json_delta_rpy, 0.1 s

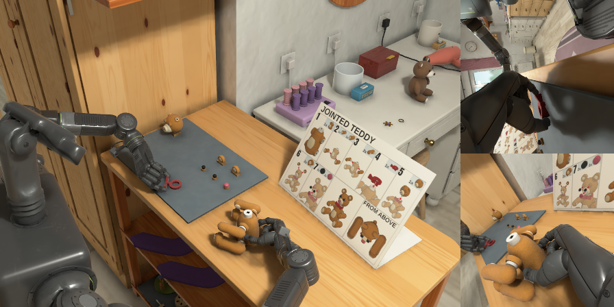R 549 16 41, -47 78 -40, 84 53 4, 28, tips 21 18 124, 14 77 126, 7 45 63, -10 43 55, -22 42 51. L 431 357 24, 62 -44 -65, 58 82 0, 34, tips 15 -13 125, 15 -79 125, 6 -44 74, -10 -40 66, -21 -39 59. Base. Camera 27 -764 1028, 40 69 -61, 86 -51 -1

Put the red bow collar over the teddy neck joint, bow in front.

{"right": {"grip": 0.14, "thumb": {"thumb_x": 0.0, "thumb_y": 2.5, "thumb_z": -0.6}, "index": {"index_x": 0.0, "index_y": -0.9, "index_z": 0.0}}, "left": {"grip": 0.18, "thumb": {"thumb_x": 0.7, "thumb_y": -3.5, "thumb_z": -0.6}, "index": {"index_x": 0.5, "index_y": 4.3, "index_z": -1.1}}}
